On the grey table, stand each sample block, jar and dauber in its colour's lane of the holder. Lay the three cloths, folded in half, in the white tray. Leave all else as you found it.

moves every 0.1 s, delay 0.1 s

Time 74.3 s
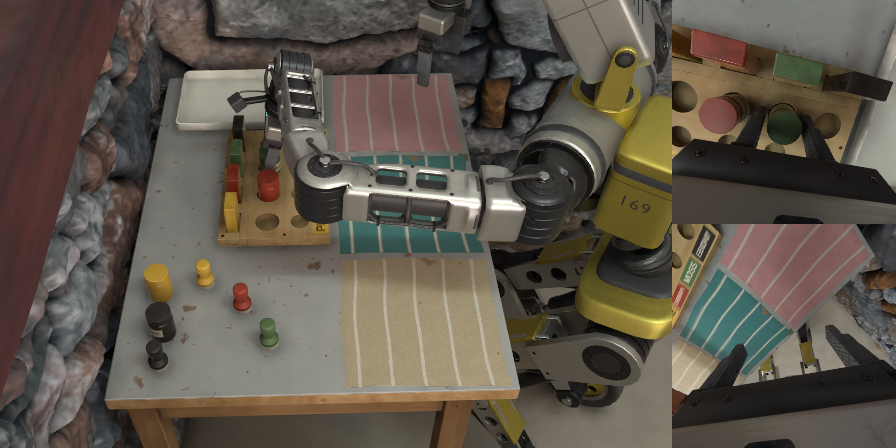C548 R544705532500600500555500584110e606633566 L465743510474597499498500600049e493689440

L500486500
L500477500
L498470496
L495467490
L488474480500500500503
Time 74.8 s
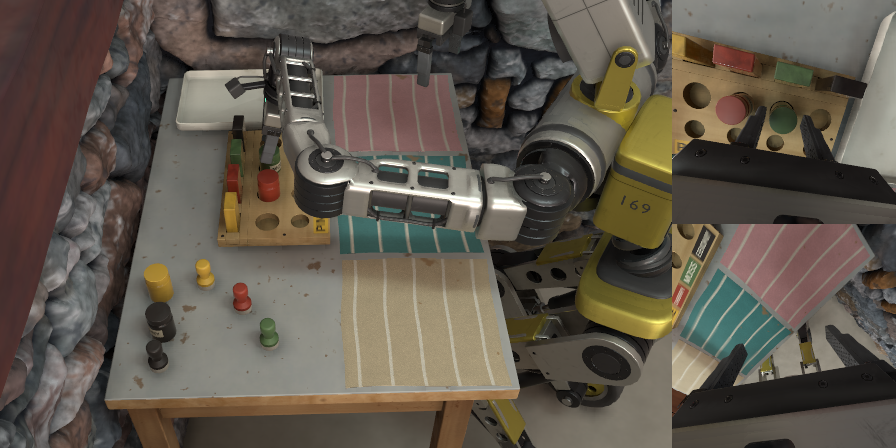C548 R544705532500600500555500584110e606633566 L464732509474597500498500600049e493684438

L482488470
L478498462e500499470
L477501460e502500467
L477500460500500500505e503502469
L477500460e504501472
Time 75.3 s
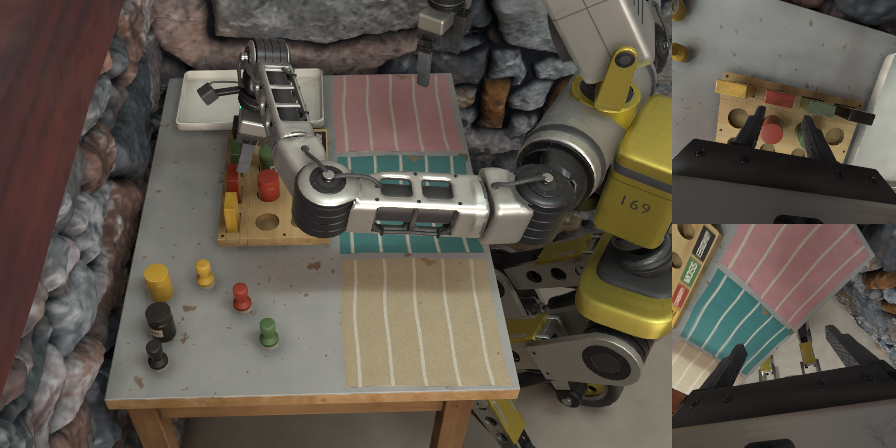C548 R544705532500600500555500584110e606633566 L453727491474597500498500600054e493684422

L477500460
L477500461
L477500461
L477500461
L477500460500500500504
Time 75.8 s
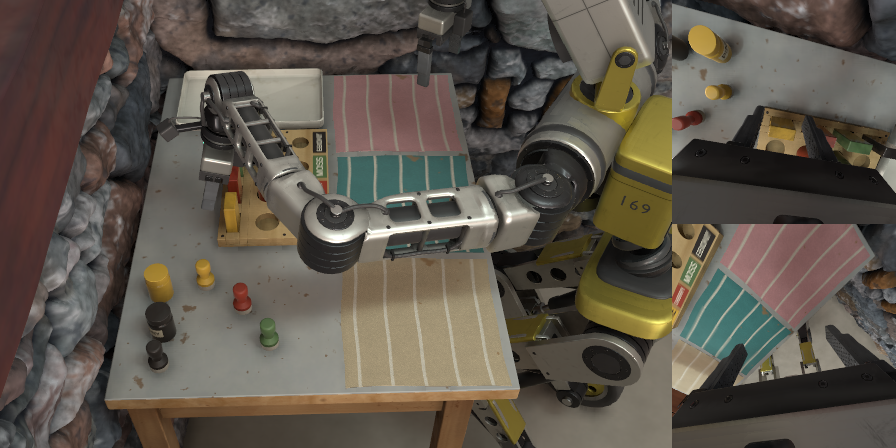C548 R544705532500600500555500584110e606633566 L440727469474597500498500600054e496685410

L477500460
L476500460
L476500461e504497491
L479501464
L483502469
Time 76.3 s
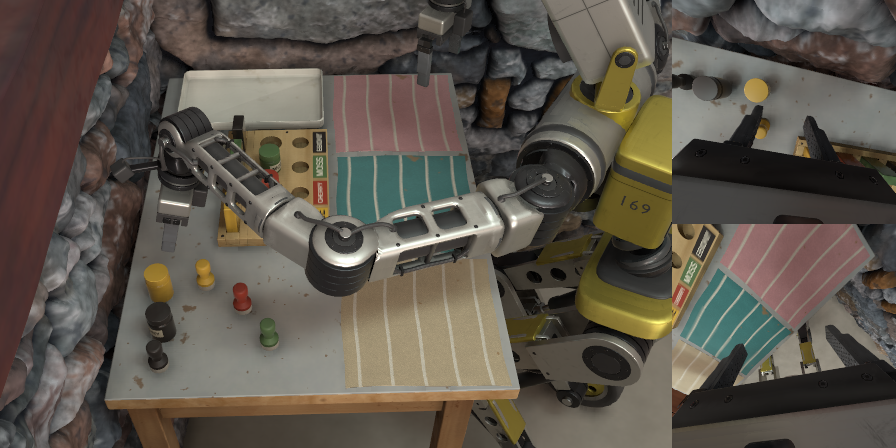C548 R544705532500600500555500584110e606633566 L427727447474597500498500600058e498685404

L488505479499500500503
L494506490
L498506497
L499504499
hold
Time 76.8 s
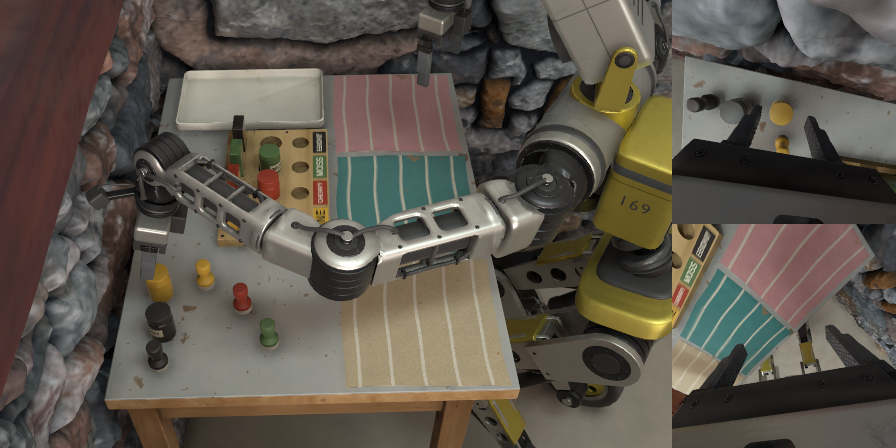C548 R544705532500600500555500584110e606633566 L423729439474597499499500600061e499686403

hold
hold
L500503500
L500506500500500500497
L500512500
L500516500
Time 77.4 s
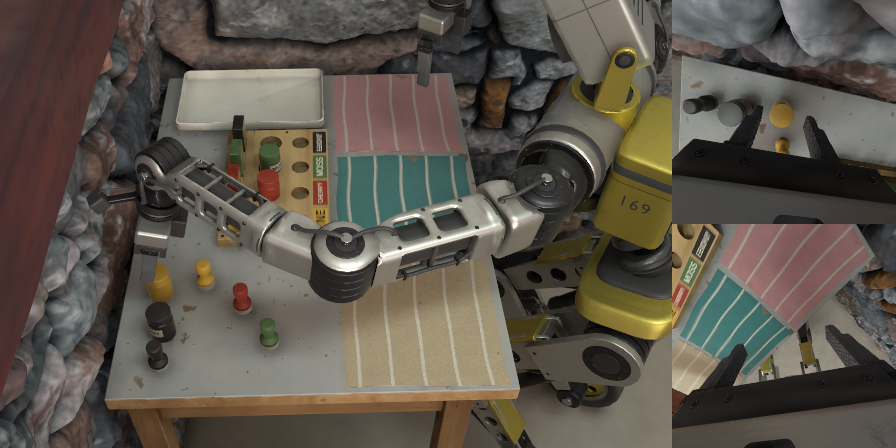C548 R544705532500600500555500584110e606633566 L423732439474597499499500600058e499688403

L500518499
L500518499
L499518499
L499518500
L500513500
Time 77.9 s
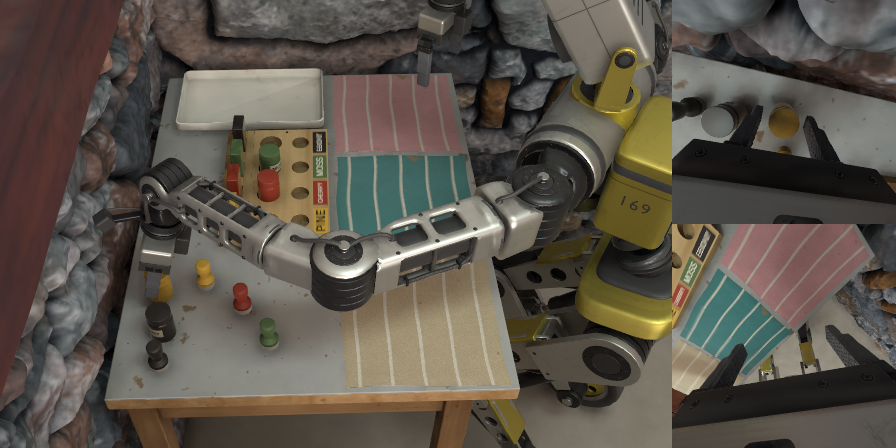C548 R544705532500600500555500584110e606633566 L423743439474597499498500600058e499691402

L500508500
hold
hold
L500500500500500500469
hold
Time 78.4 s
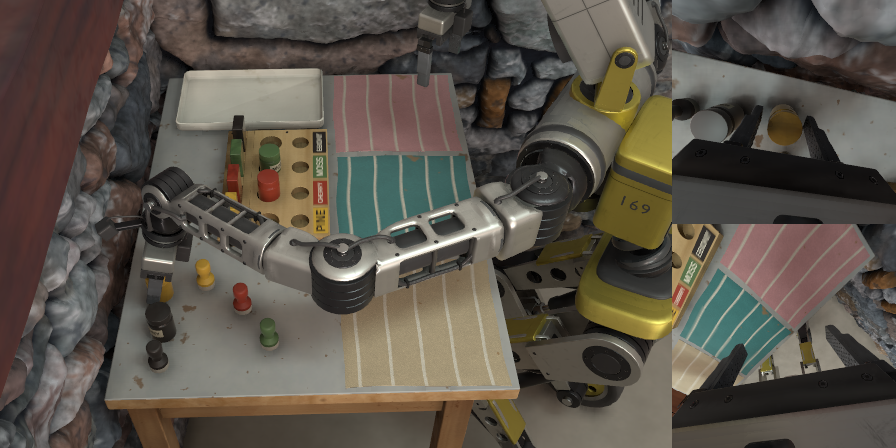C548 R544705532500600500555500584110e606633566 L423745439474597499498500600051e499692402

hold
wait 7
L500495500
L500489500
L500480500
L500472500
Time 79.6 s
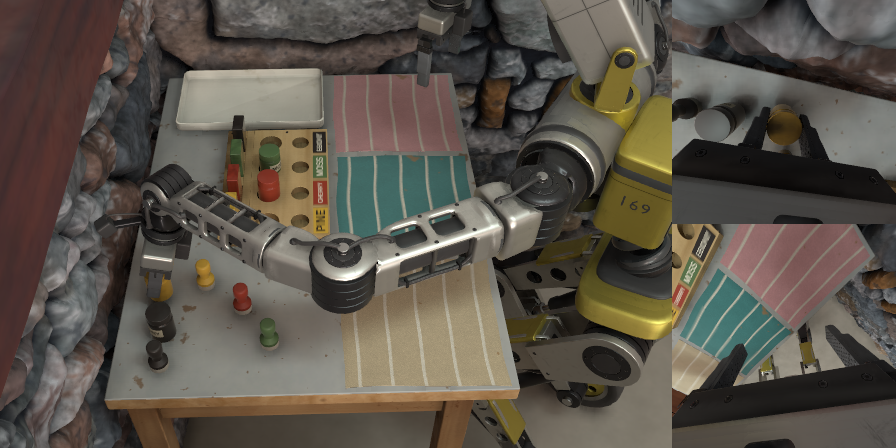C548 R544705532500600500555500584110e606633566 L423741439474597499498500600039e499691402

L500464500
L501462502e501484503
L509468508
L517476515
L524488521
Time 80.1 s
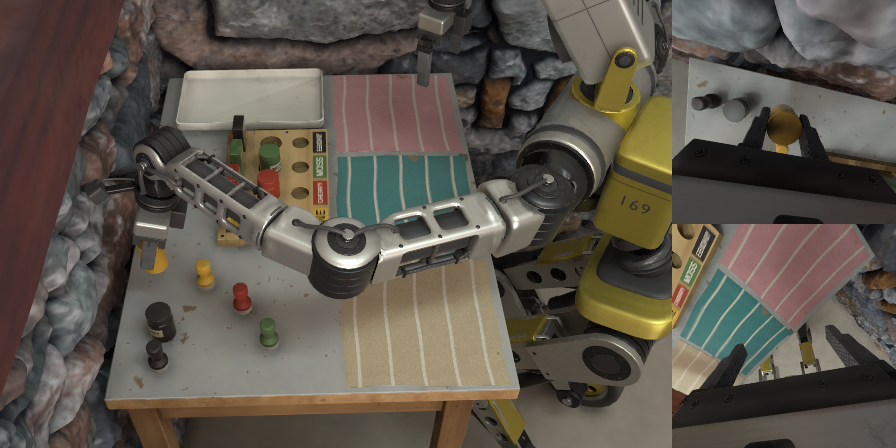C548 R544705532500600500555500584110e606633566 L425724441474597499498500600039e499684403

L529496525
L532501526
L532501527
L531500527
L531500527e500497501
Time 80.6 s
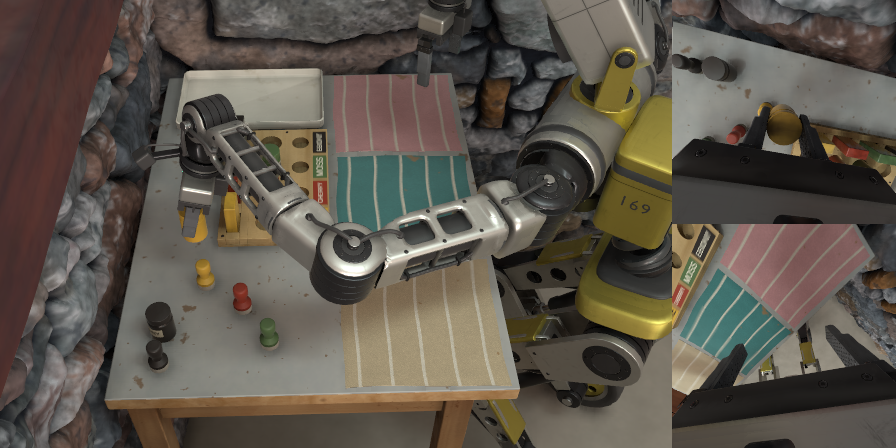C548 R544705532500600500555500584110e606633566 L442722455474597499498501600039e500685401

L531501527
L531500527
L531501527
L530503526
L525513521
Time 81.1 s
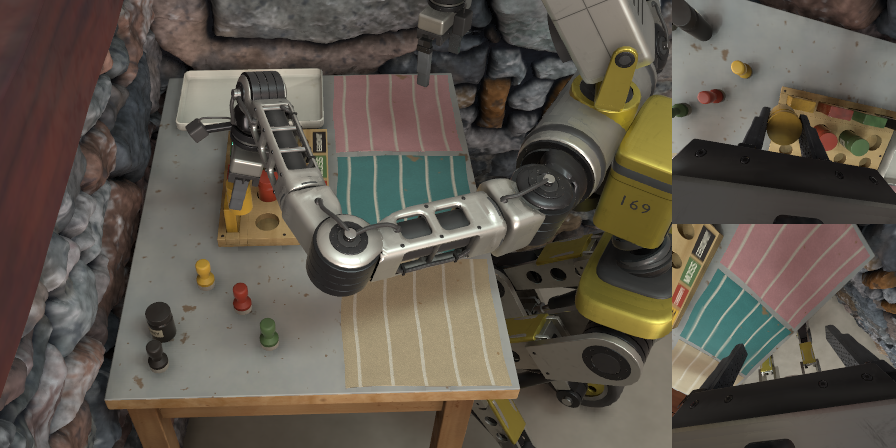C548 R544705532500600500555500584110e606633566 L459722470474597499498501600039e498684405

L517523514
L508529507
L502529503e500508498
L500521500e501505496
L500512499e501501497
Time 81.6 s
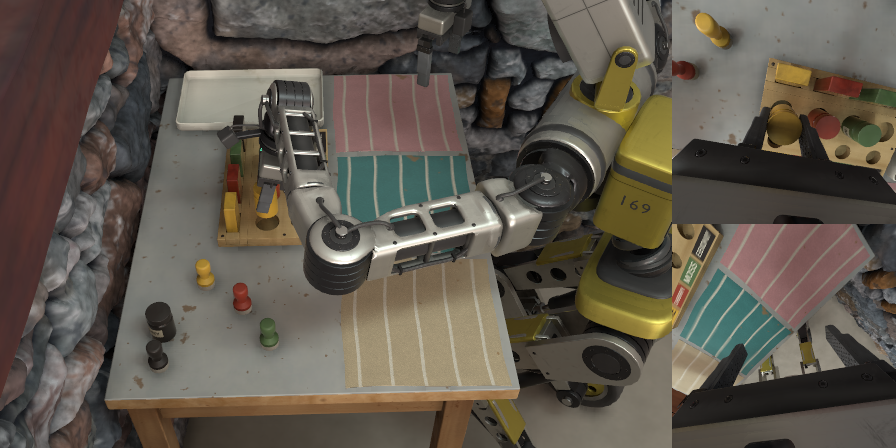C548 R544705532500600500555500584110e606633566 L465735475474597499498501600039e497688406

L500505500e500501500
L500502500
hold
hold
L500500500
L500501501
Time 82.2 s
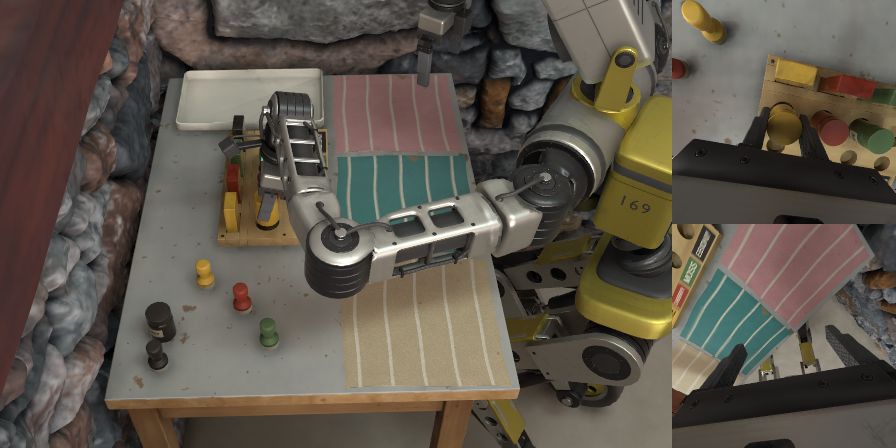C548 R544705532500600500555500584110e606633566 L465738475474597499498500600039e497688406

L501502501
L501503501
L500503500
L500503500
L500503500
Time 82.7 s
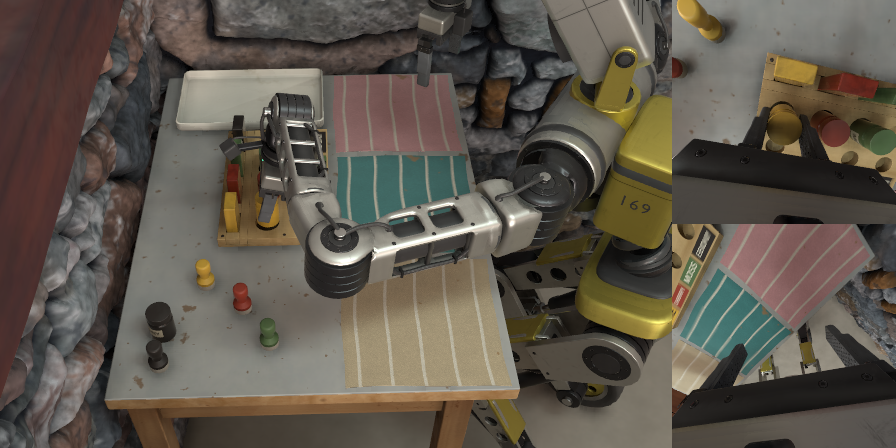C548 R544705532500600500555500584110e606633566 L465739475474597499498500600039e497689406

L500503500
L500503500
L500503500
L500504500
L500504500
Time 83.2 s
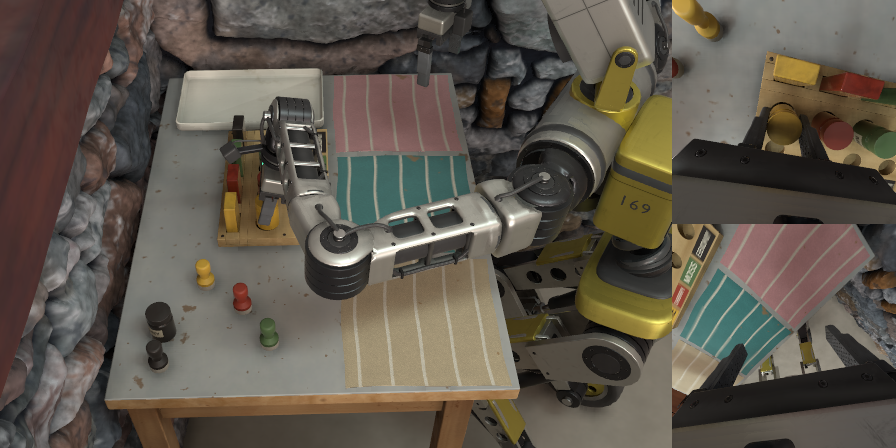C548 R544705532500600500555500584110e606633566 L465741475474597499498500600039e497689406

L500504500
L500504500
L500504500
L500503500
L500503500
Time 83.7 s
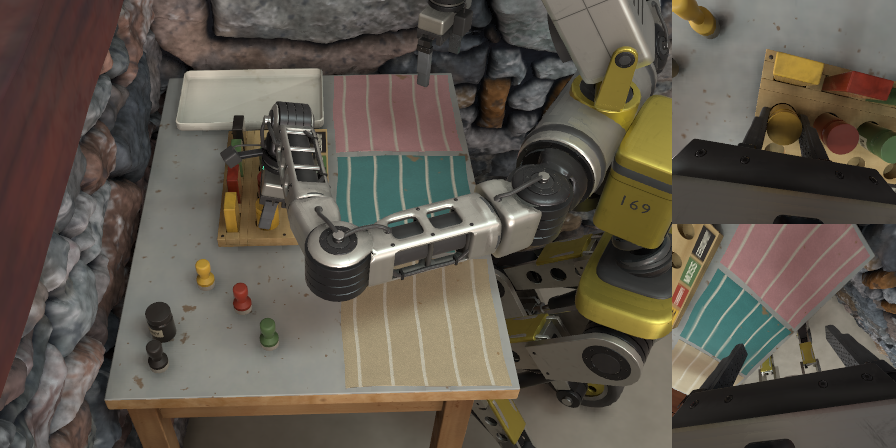C548 R544705532500600500555500584110e606633566 L465743475474597499498500600039e497690406

hold
hold
L500501500500500500510
hold
L500500500
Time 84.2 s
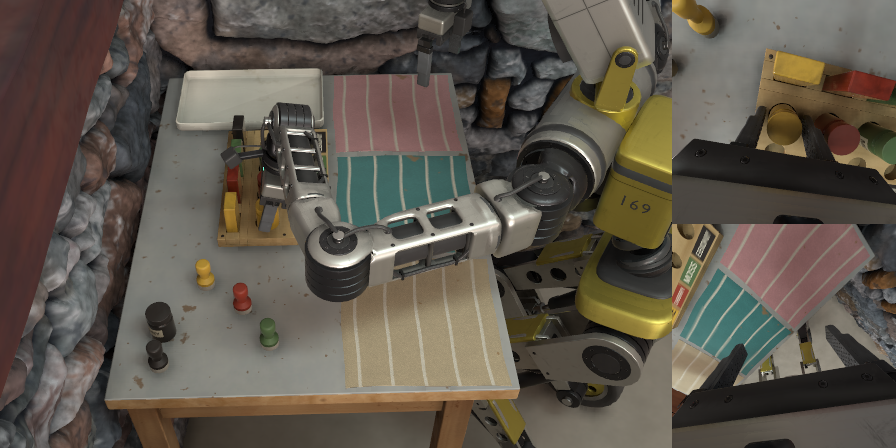C548 R544705532500600500555500584110e606633566 L465743475474597499498500600049e497690406

hold
L500495500
L500490500
L500482500
L500474499
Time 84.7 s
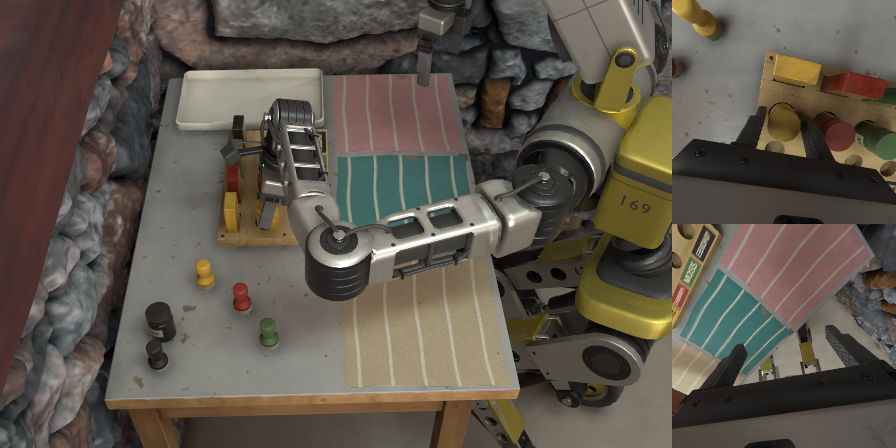C548 R544705532500600500555500584110e606633566 L465739475474597499498500600049e497689406

L497468496500501500500
L492468490500503500503
L485480478500507500500e507493485
L479493468500510500500e511499476
L475500464500511500500e512502476
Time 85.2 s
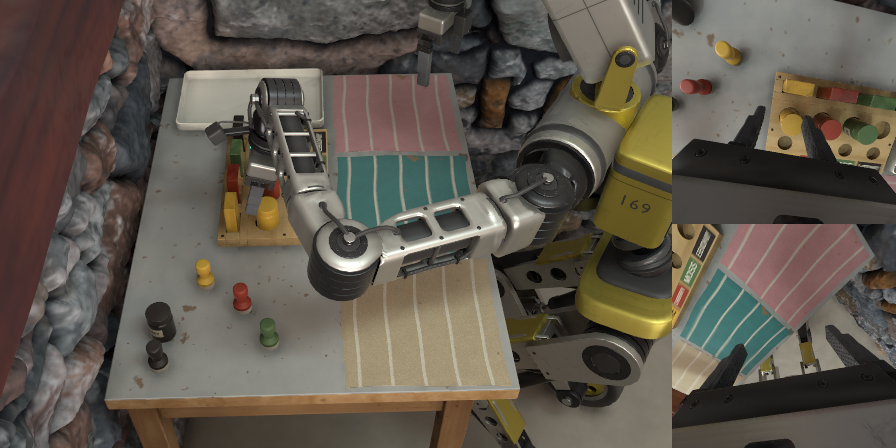C548 R544705532500600500555500584110e606633566 L459727466474597502508500600052e500686399

L475501465500511500500
L475500465500511500500
L475500464500511500504
L475500464500512500500
L476500465500512500500
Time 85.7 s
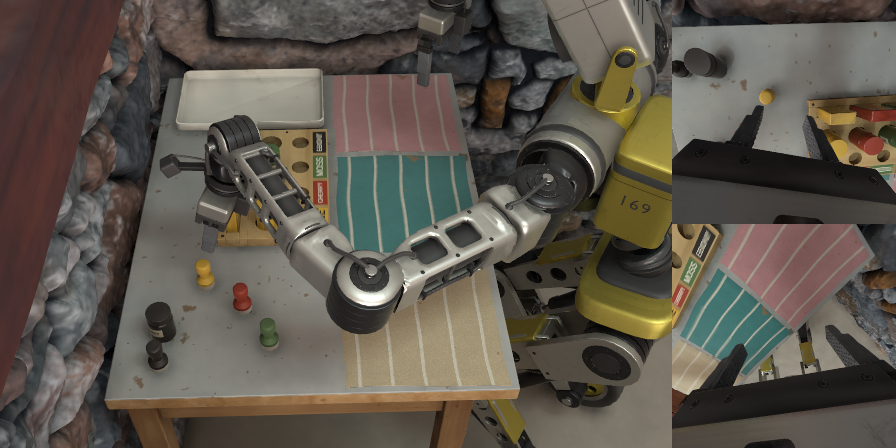C548 R544705532500600500555500584110e606633566 L445727447476597508530499596056e506688390

L476500465500511501500
L475500464500511501503
L475500464499511500500
L476501466499511500500
L480502471500510501500
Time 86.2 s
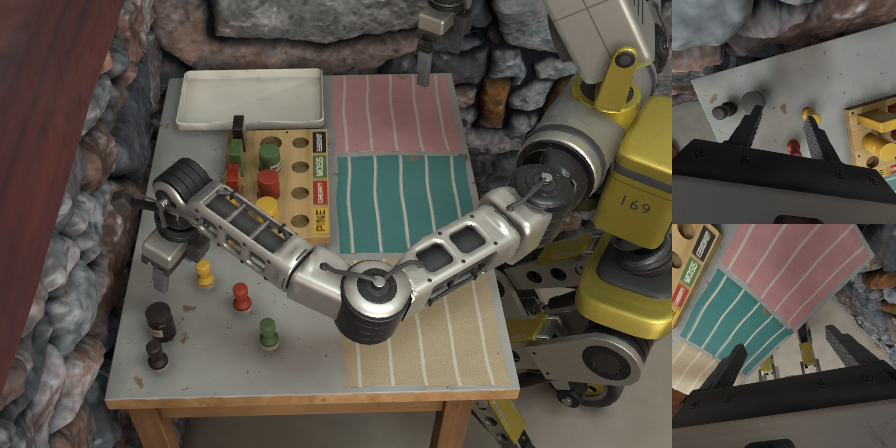C548 R544705532500600500555500584110e606633566 L432727427478597513549499587059e507688388

L484503476500508501500
L490505486
L496507495499502500500e499496502
L499505499e500497500
hold
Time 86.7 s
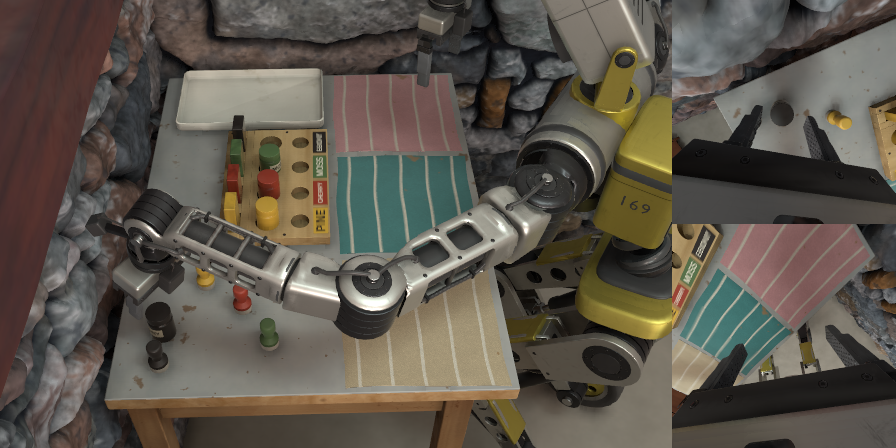C548 R544705532500600500555500584110e606633566 L427729420479597515556500583059e506688390

L500501500
hold
hold
L500503500
L500506500
L500511500
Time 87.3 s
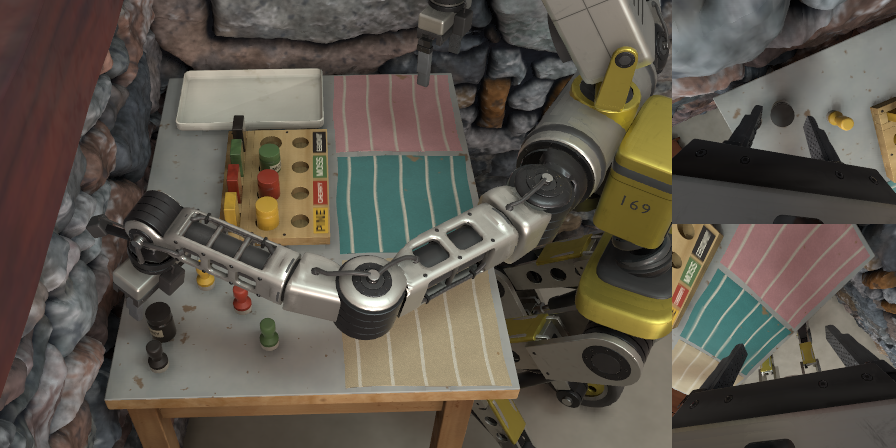C548 R544705532500600500555500584110e606633566 L427731420479597514556500583059e506688389

L500516500
L500519500
L500519499
L500518499
L500517500
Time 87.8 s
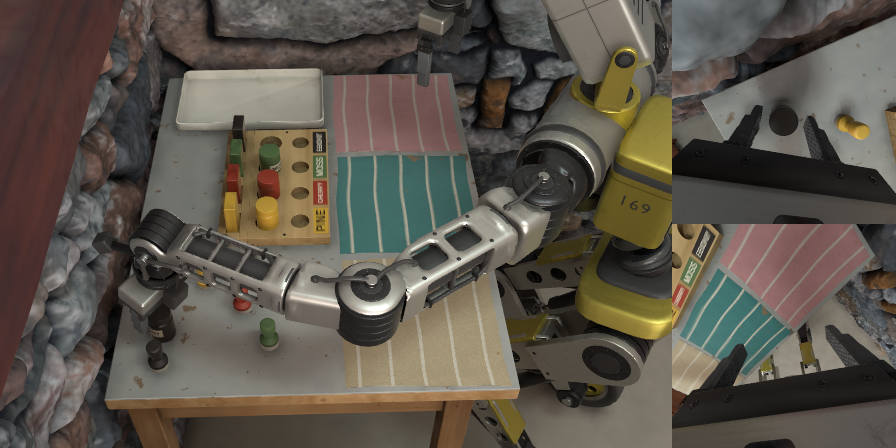C548 R544705532500600500555500584110e606633566 L427741420479597514556500583059e507691389

L500513500
L500508500
hold
L500501500
L500500500500500500468
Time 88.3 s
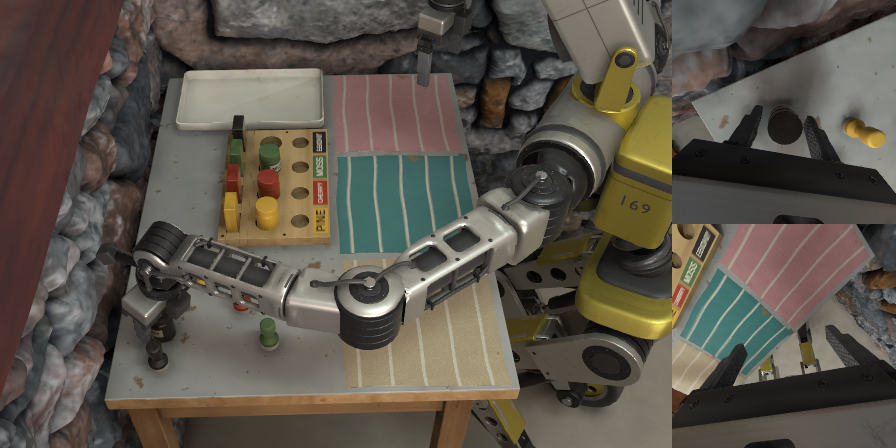C548 R544705532500600500555500584110e606633566 L427745420479597514556500583059e507692388

hold
hold
hold
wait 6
L500495500
L500489500
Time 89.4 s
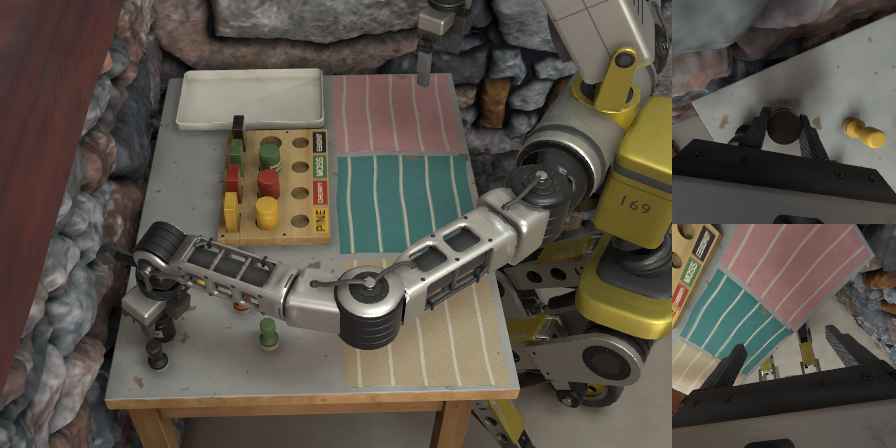C548 R544705532500600500555500584110e606633566 L427744420479597514556500583039e507692388

L500480500
L500471500
L500463500
L501461502
L504467512500498500500
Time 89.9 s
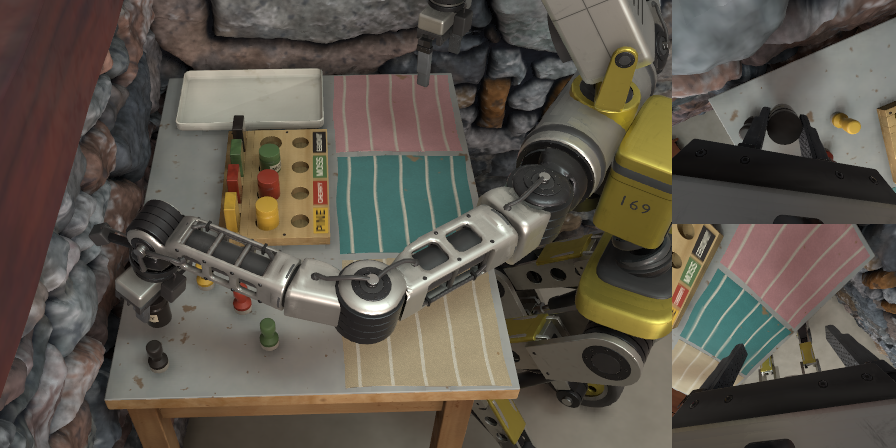C548 R544705532500600500555500584110e606633566 L427730420479597515556500583039e506688390

L508477523500496500500
L511488532500495500500e499494503
L512497537500494500500e497495505
L513500540500494500500
L514501540500494500500
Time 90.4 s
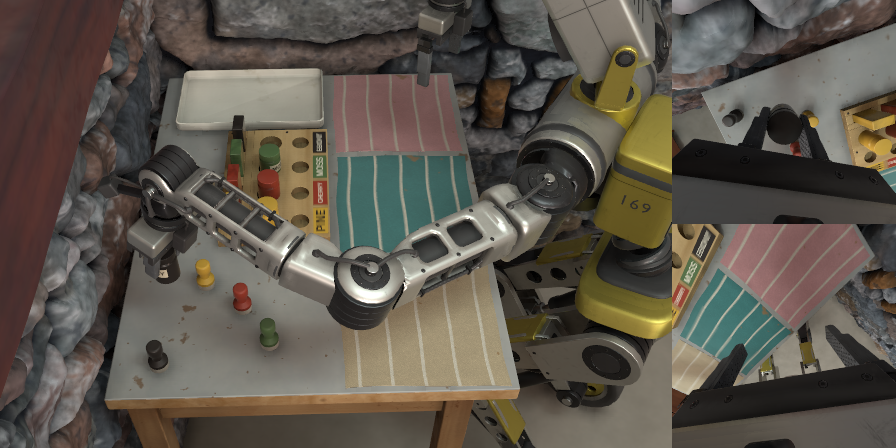C548 R544705532500600500555500584110e605633566 L432721435477597512548500588039e504686393

L514501540500493500500
L514500540501493500500
L514500540501494500500
L514501539500494499500
L513501540500494499500e492494520
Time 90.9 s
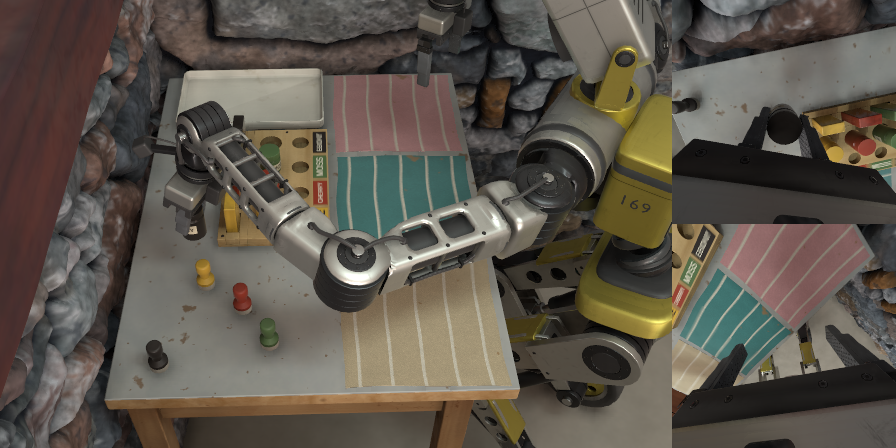C548 R544705532500600500555500584110e605633566 L440722458476597510537500593039e499685401

L513500540500494500500
L514499539500494500500
L514500539501494500500
L513501539501493500500
L513501540500493500500
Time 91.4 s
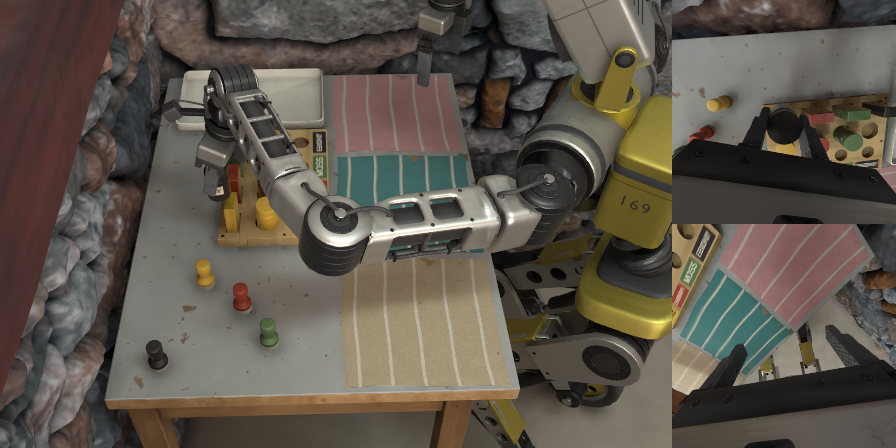C548 R544705532500600500555500584110e606633566 L447722479475597507525500597039e495683415

L514500540500494500500
L514500540500494500500e497494532
L514500539500494500500
L514500539500494500500
L514501539500494500500
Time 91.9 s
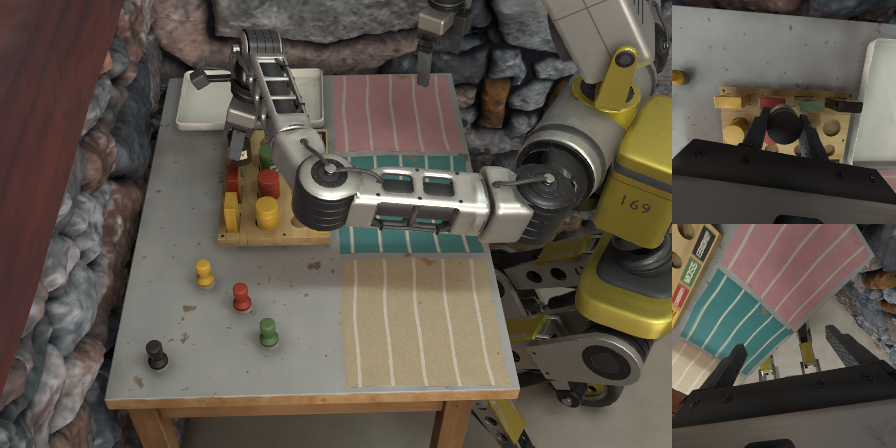C548 R544705532500600500555500584110e606633566 L455722501475597503513500599039e493681435

L513501540500493501500
L514500540501493501500
L514502538501494500500
L511511532500495500500e509500531
L508521524500496500500
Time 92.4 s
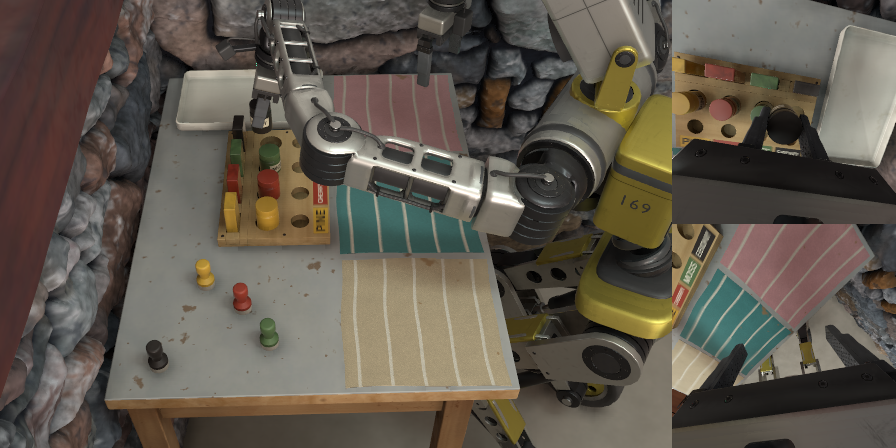C548 R544705532500600500555500584110e606633566 L463723523474597500501500600039e497680455

L504527513
L501529504
L500522500
L500512500
L500505500
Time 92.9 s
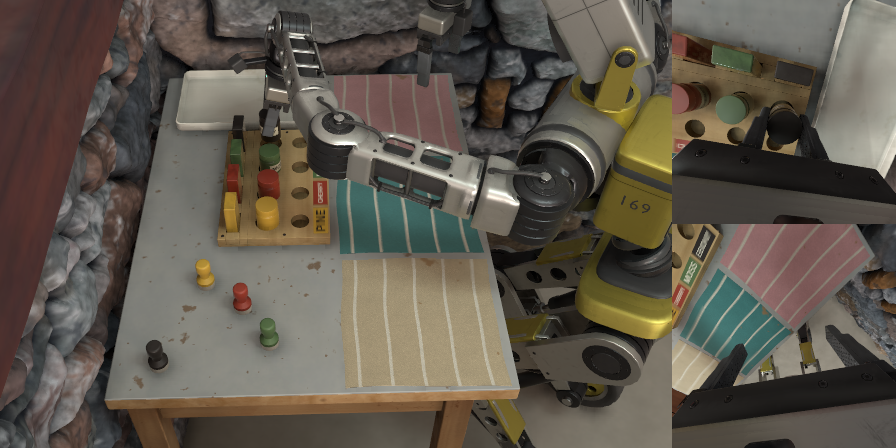C548 R544705532500600500555500584110e606633566 L464736528474597500498500600039e497686458

hold
L500501499
hold
L500500500
hold
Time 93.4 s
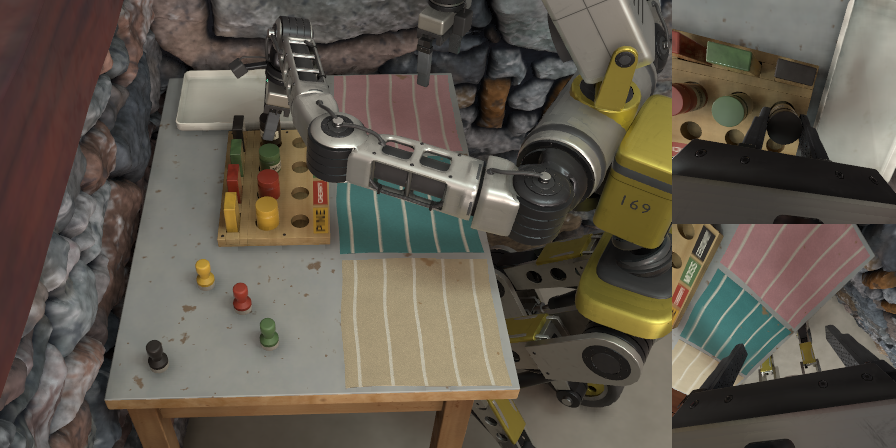C548 R544705532500600500555500584110e606633566 L464738528474597500498500600039e497687458

hold
L500501500
L500502500
L500503500
L500503500
L500503500
L500503500
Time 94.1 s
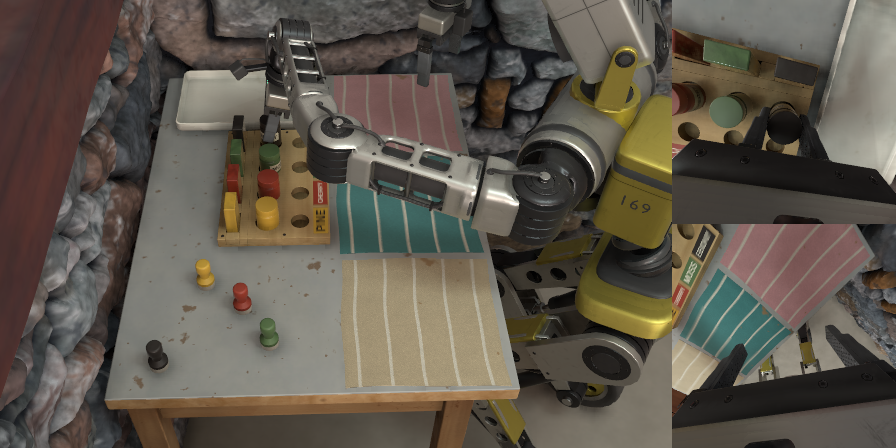C548 R544705532500600500555500584110e606633566 L464739528474597500498500600039e497688458

L500503500
L500503500
L500503500
L500504500
L500504500
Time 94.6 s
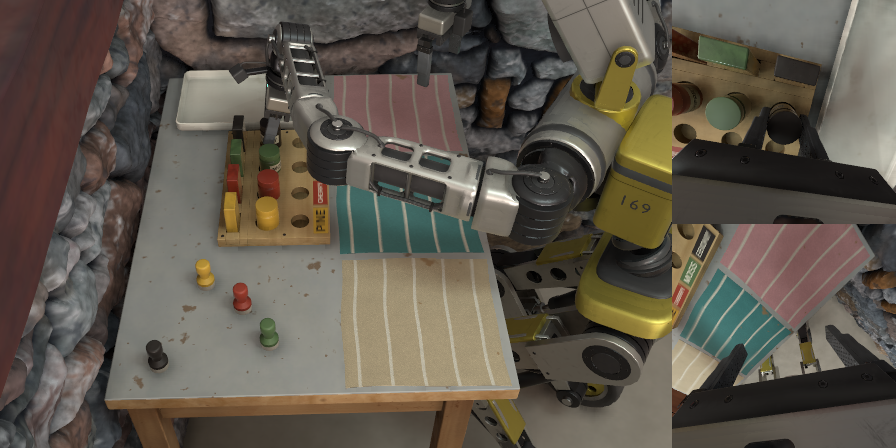C548 R544705532500600500555500584110e606633566 L464741528474597500498500600039e497689458

L500504500
L500504500
L500504500
L500503500
L501503500
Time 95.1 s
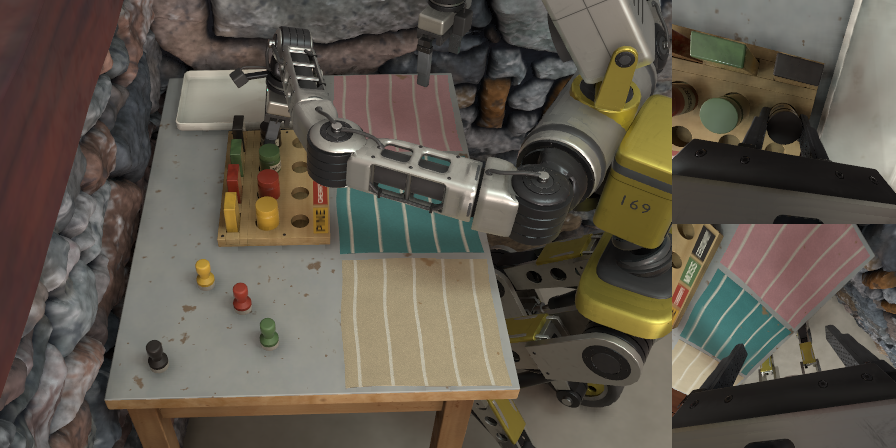C548 R544705532500600500555500584110e606633566 L464743528474597500498500600039e497690458

hold
hold
hold
L500502500500500500510
L500501500
L500500500
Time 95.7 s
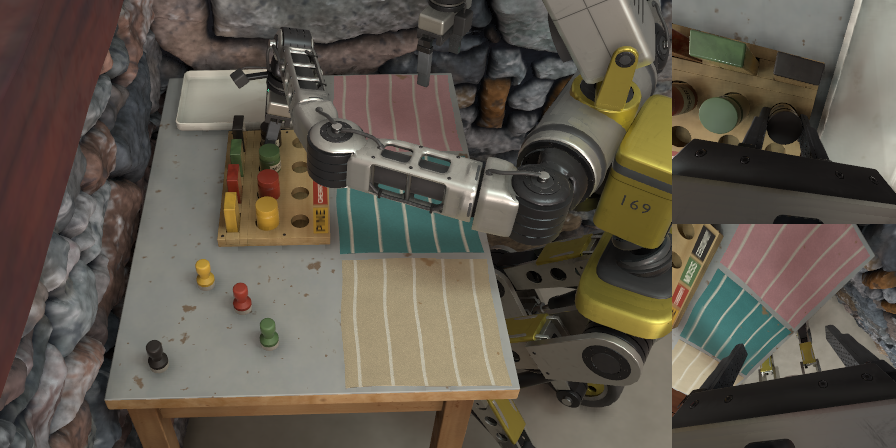C548 R544705532500600500555500584110e606633566 L464743528474597500498500600049e497690458

L500498500
L500495500
L500490500
L500482500
L500475499
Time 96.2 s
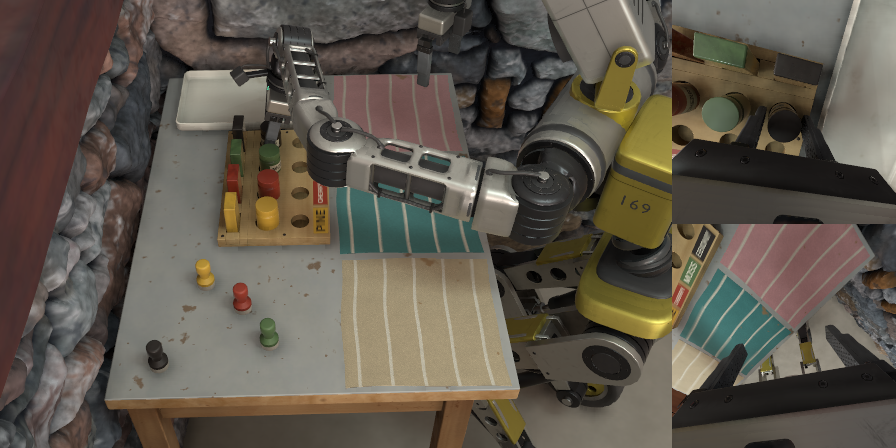C548 R544705532500600500555500584110e606633566 L464740528474597500498500600049e497688458

L499469495e500482497
L496468488
L493479475
L490493464
L488500458
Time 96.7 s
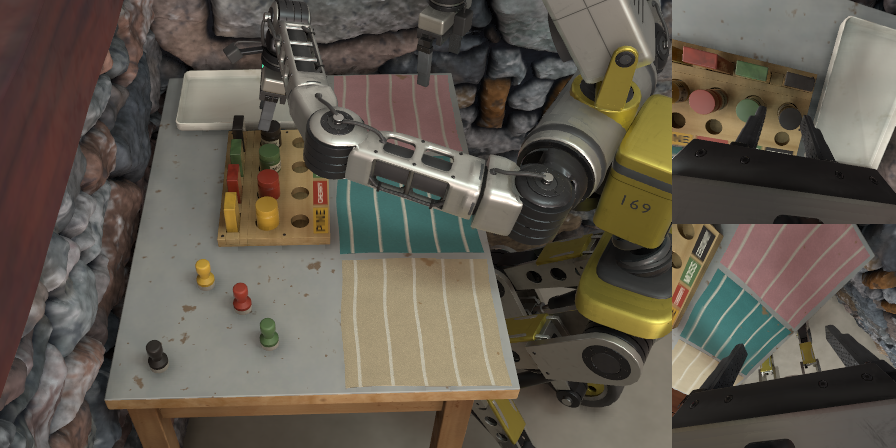C548 R544705532500600500555500584110e606633566 L462727520474597500498500600049e495682448

L488500458
L489500458e497499461
L489501458499500499497
L488500458
L488500458500500500500
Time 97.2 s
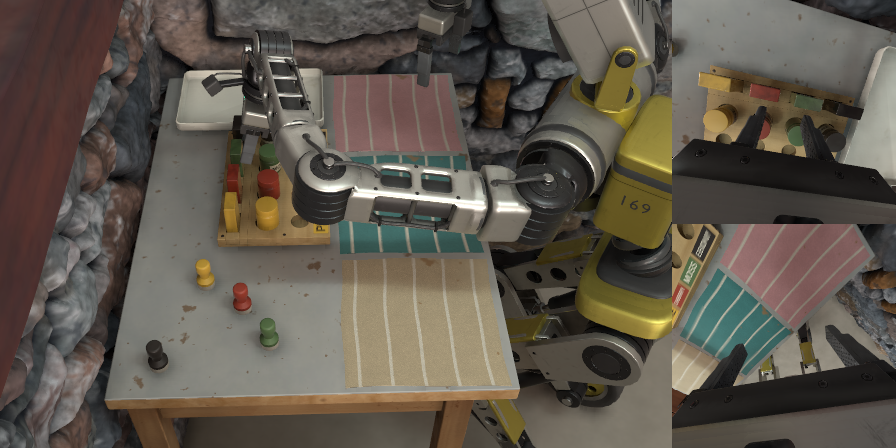C548 R544705532500600500555500584110e606633566 L456727496474597500498500600046e493683427

L489500458
L489500458
L488500458
L488500458e509501470
L488500459e510499472
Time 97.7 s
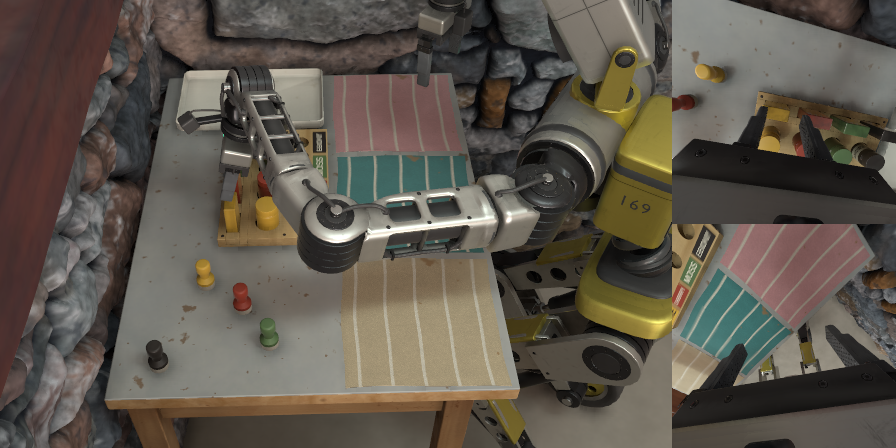C548 R544705532500600500555500584110e606633566 L449727473474597500499500600046e497685408

L488500459
L489500458
L489501459
L490502465
L492504472
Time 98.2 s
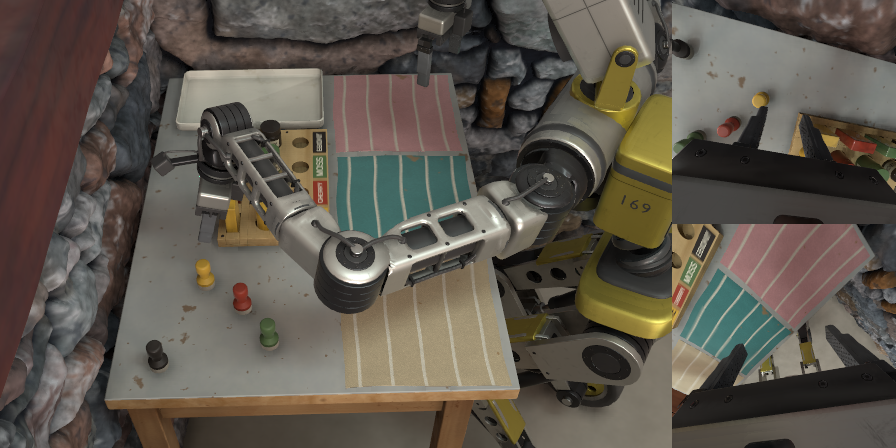C548 R544705532500600500555500584110e605633566 L443727450474597500498500600046e503686395

L496505484
L498506494
L499505498
L500503499
hold
